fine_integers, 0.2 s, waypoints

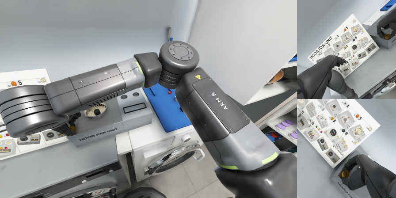R 412 161 108, 0 1 -100, 96 28 0, 15, tips 12 32 124, 24 61 125, 5 63 125, -10 43 56, -22 42 51. L 331 422 204, 0 0 -100, -100 9 0, 96, tips 15 12 123, 21 -106 124, 4 -106 125, -13 -107 122, -28 -104 102. Base. Head -20 35. Camera 142 -26 444, 69 -28 -67, -34 -94 5
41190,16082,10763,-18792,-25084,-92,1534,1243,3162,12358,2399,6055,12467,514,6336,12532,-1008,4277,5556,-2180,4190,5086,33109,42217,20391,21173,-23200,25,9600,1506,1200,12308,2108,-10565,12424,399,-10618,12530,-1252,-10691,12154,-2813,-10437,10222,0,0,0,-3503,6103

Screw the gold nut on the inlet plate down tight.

41347,15917,10772,-19244,-24774,54,56,2314,5470,11455,2122,5026,12075,499,4752,11834,-1026,4303,5518,-2134,4167,5136,33121,42201,20392,21175,-23207,18,9600,1506,1200,12308,2108,-10564,12424,399,-10618,12530,-1252,-10691,12154,-2813,-10437,10222,1,2,0,-3498,6103
